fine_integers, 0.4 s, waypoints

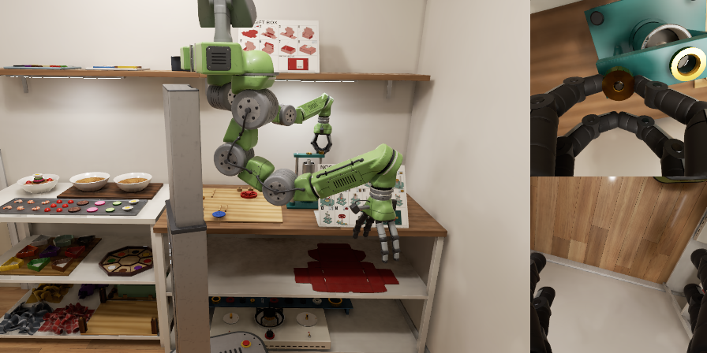R 379 -422 1014, 0 0 -100, 0 100 0, 126, tips 18 -74 147, 18 74 147, -18 74 147, -18 -74 147. L 652 467 1071, 0 1 -100, -84 54 1, 19, tips 19 17 145, 18 -18 145, -18 -5 141, -18 5 140. Base. Camera -233 -1230 1522, 31 90 -30, 95 -32 1
37893,-42229,101428,-1,-31393,-5,12610,1844,-7384,14667,1842,7366,14673,-1842,7366,14673,-1842,-7366,14673,65163,46734,107057,-15140,27522,120,1946,1862,1733,14501,1843,-1813,14527,-1842,-459,14051,-1842,451,14034,0,0,0

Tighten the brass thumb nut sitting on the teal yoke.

37870,-42238,101430,-1,-31397,-14,12610,1844,-7381,14669,1842,7362,14675,-1842,7362,14675,-1842,-7362,14675,66039,45318,107140,-1014,31433,197,450,1839,-1913,12232,1842,3100,10897,-1842,2996,11395,-1842,-2921,11373,5,-10,1
